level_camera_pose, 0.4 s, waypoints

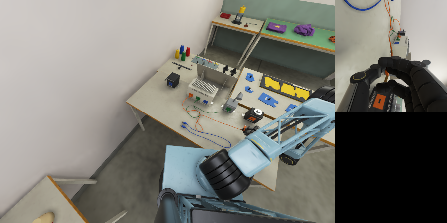R 634 834 355, -58 24 78, -13 -97 20, 1, tips 0 -26 181, 30 -18 148, 0 -1 167, -30 -22 139. Base. Camera 932, 0 85 53, 100 0 0
R658709339442524578487403520001t500500500i500500500m500500500r500500500 B500500500

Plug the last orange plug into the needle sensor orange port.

R676714346443524579487403520000t500517494m500485490
